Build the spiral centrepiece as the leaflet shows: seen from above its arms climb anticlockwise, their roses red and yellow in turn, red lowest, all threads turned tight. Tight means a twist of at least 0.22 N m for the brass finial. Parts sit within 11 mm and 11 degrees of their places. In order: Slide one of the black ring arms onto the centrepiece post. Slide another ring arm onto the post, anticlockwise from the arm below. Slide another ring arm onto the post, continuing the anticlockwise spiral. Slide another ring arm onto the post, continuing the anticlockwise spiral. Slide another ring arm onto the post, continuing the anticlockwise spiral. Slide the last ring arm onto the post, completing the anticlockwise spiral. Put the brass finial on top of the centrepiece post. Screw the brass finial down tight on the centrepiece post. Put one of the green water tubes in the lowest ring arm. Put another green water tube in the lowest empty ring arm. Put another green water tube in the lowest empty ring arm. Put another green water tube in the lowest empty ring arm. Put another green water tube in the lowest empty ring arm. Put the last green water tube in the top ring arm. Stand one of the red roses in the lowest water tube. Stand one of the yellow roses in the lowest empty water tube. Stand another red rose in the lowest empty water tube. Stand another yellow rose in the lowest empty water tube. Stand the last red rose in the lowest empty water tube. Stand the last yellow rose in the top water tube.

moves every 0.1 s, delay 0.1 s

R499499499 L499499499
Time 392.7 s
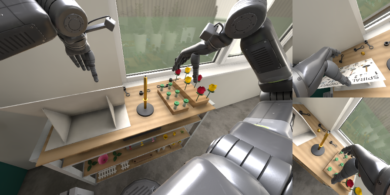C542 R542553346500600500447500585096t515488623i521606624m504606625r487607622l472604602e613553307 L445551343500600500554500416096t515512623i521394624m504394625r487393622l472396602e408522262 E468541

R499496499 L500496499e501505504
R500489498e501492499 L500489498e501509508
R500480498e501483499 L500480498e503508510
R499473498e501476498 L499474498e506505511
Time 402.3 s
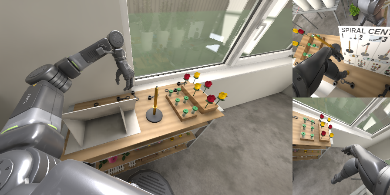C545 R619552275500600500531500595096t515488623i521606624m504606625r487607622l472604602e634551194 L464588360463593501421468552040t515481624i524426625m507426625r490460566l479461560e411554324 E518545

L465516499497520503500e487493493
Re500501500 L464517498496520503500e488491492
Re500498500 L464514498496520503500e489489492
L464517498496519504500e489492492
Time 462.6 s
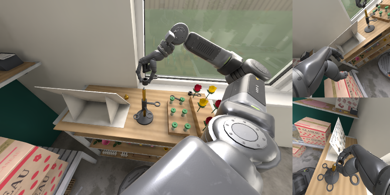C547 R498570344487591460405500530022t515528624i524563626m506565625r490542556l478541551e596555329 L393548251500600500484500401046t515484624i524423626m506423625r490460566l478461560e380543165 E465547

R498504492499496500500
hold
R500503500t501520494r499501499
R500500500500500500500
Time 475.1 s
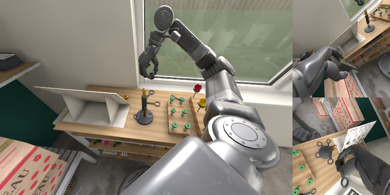C547 R507570355525596512413528459019t515529624i524562625m506566626r490543556l478542551e575557341 L393548251500600500484500401046t515484624i524423626m506423625r490460566l478461560e380543164 E465547

R488491479499480500500e491486504
R488493479499480500500e489487505
R488495480500480500500
R489501481500482500500
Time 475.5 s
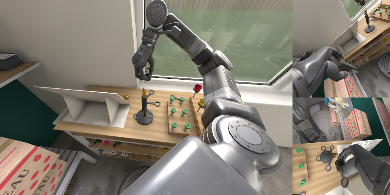C547 R501567346521596518429528436019t514529624i524562625m506566626r490543556l478542551e571552343 L393548251500600500484500401046t515484624i524423626m506423625r490460566l478461560e380543164 E465547

R491505484499485500500e491500504
R495510490499490500500e499499501
R498511495500495501500e504499499
R500508498e504500499
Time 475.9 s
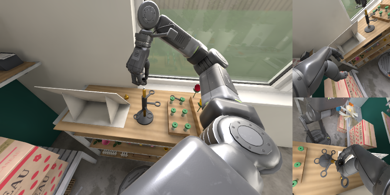C547 R497569340516596522444528422019t514529624i524562625m506566626r490543556l478542551e567551344 L393548251500600500484500401046t515484624i524423626m506423625r490460566l478461560e380543164 E465547

Re502500499
R501500500500500500500i498493498m501488495
hold
hold
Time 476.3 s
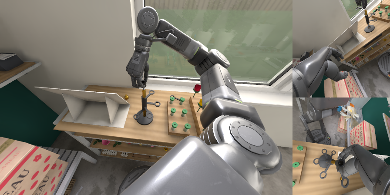C547 R497571339515596523445527421019t514529624i524562625m506566626r490543556l478542551e568552344 L393548251500600500484500401046t515484624i524423626m506423625r490460566l478461560e380543164 E465547

hold
hold
R502500500
hold
hold
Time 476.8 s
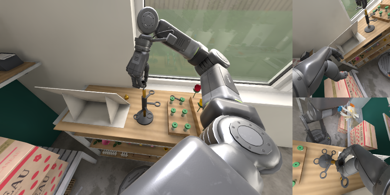C547 R497571340516596523445528421020t514529624i523562625m507566625r490543556l478542551e568552344 L393548251500600500484500401046t515484624i524423626m506423625r490460566l478461560e380543164 E465547

hold
R502499501499498501500
R502499501498496503500
R503499500497496504500
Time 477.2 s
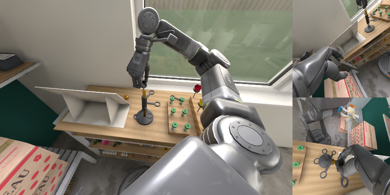C547 R498571340514596522446526420020t514529624i523562625m507566625r490543556l478542551e569552344 L393548251500600500484500401046t515484624i524423626m506423625r490460566l478461560e380543164 E465547

R503500500497496503500
R502500500497495503500
R502499500497495504500
R502499500497495504500
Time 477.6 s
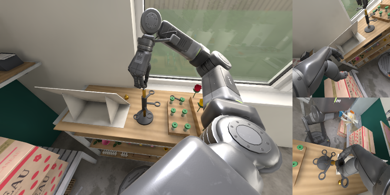C547 R498572339508598519451520415020t514529624i523562625m507566625r490543556l478542551e570553343 L393548251500600500484500401046t515484624i524423626m506423625r490460566l478461560e380543164 E465547

R502500501497496503500
R502504500497497502500
R502508500498498502500
R501510500499498501500
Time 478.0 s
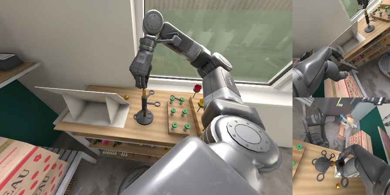C547 R499573339503599515454515412020t514529624i523562625m507566625r490543556l478542551e572555343 L393548251500600500484500401046t515484624i524423626m506423625r490460566l478461560e380543164 E465547

R501510500
R500509500
R500509500
R500512500
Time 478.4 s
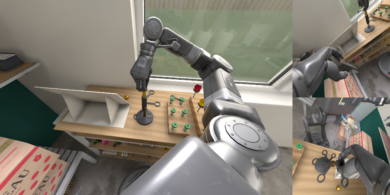C547 R499577340502599514456514412020t514529624i523562625m507566625r490543556l478542551e573557342 L393548251500600500484500401046t515484624i524423626m506423625r490460566l478461560e380543164 E465547

R501516500500499501500
R501522500500498501500
R501525500500498500500t502518495i499493498
R501520500
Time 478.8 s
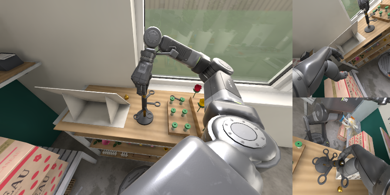C547 R499585340501599514457514411020t514529624i523562625m507566625r490543556l478542551e575559341 L393548251500600500484500401046t515484624i524423626m506423625r490460566l478461560e380543164 E465547

R501513500500499500500
R501506500
hold
hold
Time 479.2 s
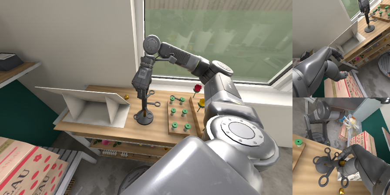C547 R499590340501599514458514410019t514529624i524562625m507566625r490543556l478542551e576562341 L393548251500600500484500401046t515484624i524423626m506423625r490460566l478461560e380543164 E465547

Rt501509497i499497499m499493497
Rt501500500i500499500m500499500
Rt500499500i500501500m500501500
Rt500499500i500502500m501502500
Rt500498500i500503500m500502500
Rt500498500i500503500m500503500
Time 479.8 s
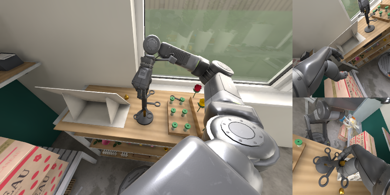C547 R499590340501599514458514410023t515527624i524563625m507567626r490543556l478542551e576562341 L393548251500600500484500401046t515484624i524423626m506423625r490460566l478461560e380543164 E465547

Rt500494500i500508500m500507500r500498504l500498503
Rm499505499l500499503
Ri500506500r500498507l501498506
Rm499500500r500500504l501499503
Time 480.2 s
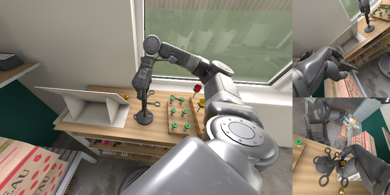C547 R499590340501599514458514410034t514522624i524570625m507573626r490542559l478541553e576562341 L393548251500600500484500401046t515484624i524423626m506423625r490460566l478461560e380543164 E465547

R503497499r500500504
R507493497l500500502
R513487494r499500502
R518483491r500500502e517489493
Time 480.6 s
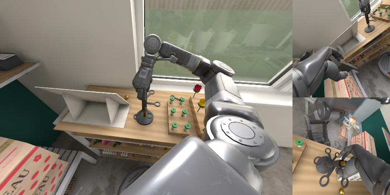C547 R500589339501599514458514410037t514521624i524573625m506573625r490541563l479540556e577561340 L393548251500600500484500401046t515484624i524423626m506423625r490460566l478461560e380543164 E465547

R519482492l500500502e516489493
R515485497500502499500r500499501
R512492504499504498500r500499501
R512500513498508497500l501499501
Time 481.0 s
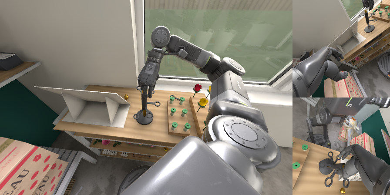C547 R506582336502599515457514411037t514521624i524573625m506573625r490541565l478540559e582557338 L393548251500600500484500401046t515484624i524423626m506423625r490460566l478461560e380543165 E465547

R516508522498512496500t501498500i500502500m500501500
R520515529498515494500
R524520532497517493500
R525522533497518493500
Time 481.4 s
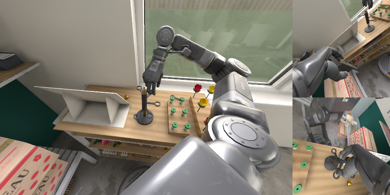C547 R513584344509599511445514418039t515520624i524574625m506574626r490540566l479539560e586557335 L393548251500600500484500401046t515484624i524423626m506423625r490460566l478461560e380543165 E465547

R527524534498518494500
R529526534498517494500
R532527533498516494500
R535527531498515494500
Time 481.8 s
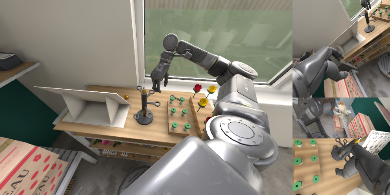C547 R525594358520598503427517433040t515519624i524575625m506574626r490540566l479539560e591559332 L393548251500600500484500401046t515484624i524423626m506423625r490460566l478461560e380543164 E465547

R538528528498513495500
R541528524499511496500
R543528520500508496500
R545527517500506497500
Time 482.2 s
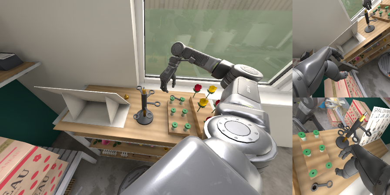C547 R540606369527596495417520448040t515519624i524575625m506574626r490540566l479539560e594560329 L393548251500600500484500401046t515484624i524423626m506423625r490460566l478461560e380543164 E465547

R545528515499505498500
R545528513500504499500
R541529511500503499500
R535528510500503498500e501500499
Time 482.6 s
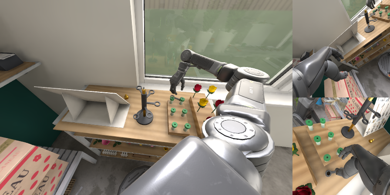C547 R559618375529595492414522454040t515519624i524575625m506574626r490540566l479539560e598560326 L393548251500600500484500401046t515484624i524423626m506423625r490460566l478461560e379543164 E465547

R523525507
R510519504
R502513500
hold
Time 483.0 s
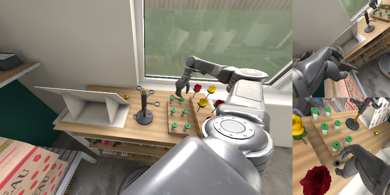C547 R569629378530595491413523457040t515519624i524575625m506574626r490540566l479539560e597561326 L393548251500600500484500401046t515484624i524423626m506423625r490460566l478461560e379543164 E465547

hold
R499499500
hold
R499500500
R498504500
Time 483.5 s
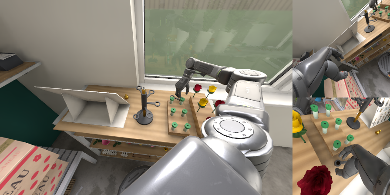C547 R570630378530595491413524457040t515519624i524575625m506574626r490540566l479539560e597562327 L393548251500600500484500401046t515484624i524423626m506423625r490460566l478461560e379543164 E465547

R498509500
R498516500
R499520500t500503500i500497500m500497500
R499518500t500505500i500495500m500495500
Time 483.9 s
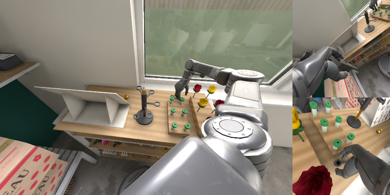C547 R569634378530595491413524457040t515519624i524575625m506574626r490540566l479539560e596563327 L393548251500600500484500401046t515484624i524423626m506423625r490460566l478461560e379543164 E465547

R500513500m500495500
R499507499t500504500i500495500m500495500
Rt500503500i500495500m500495500
Rt500503500i500495500m500495500
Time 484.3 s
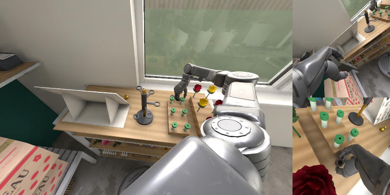C547 R569640378530595491413524456030t515524624i524569625m506569626r490540566l479539560e595565328 L393548251500600500484500401046t515484624i524423626m506423625r490460566l478461560e379543164 E465547

Rt500503500i500495500m500497500
Rt499499500i500495500m500500499
Rt499500500i499500500m500498499
Rt500508498i499497499m500495498r500500499l500500499
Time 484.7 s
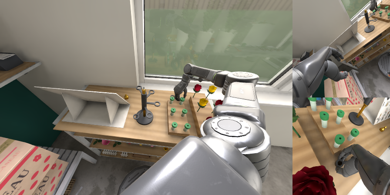C547 R569640378530595491413524457026t515524624i524564626m506566626r490540566l479539560e595565328 L393548251500600500484500401046t515484624i524423626m506423625r490460566l478461560e379543164 E465547

Rt502517496i499495498m500492497r500500497l500500497
Rt503522494i499491497m500490497l501500497
Rt502520495i499491497r500500497
Ri498490497m499490497r500500497l501501497
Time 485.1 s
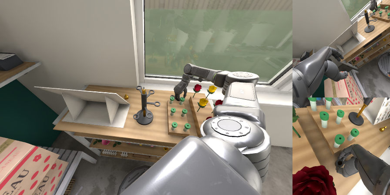C547 R569640378530595491413524457023t515526624i524564625m506565625r490540564l479539558e595565328 L393548251500600500484500401046t515484624i524423626m506423625r490460566l478461560e379543164 E465547

R500498500m499490496r500500497
R499492500r500500497
R498484500r500500497l500500498
R491470499
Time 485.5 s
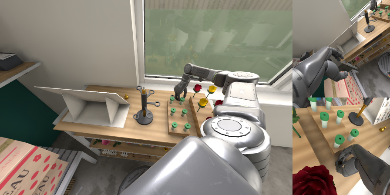C547 R569639378530595491413524457022t515527624i523564625m506564625r490540561l479540555e595565328 L393548251500600500484500401046t515484624i524423626m506423625r490460566l478461560e379543164 E465547

R483459497500499500500r500501497l500500498
R473454495
R465456493500499500500
R458458492500498500500r499501499l500501499
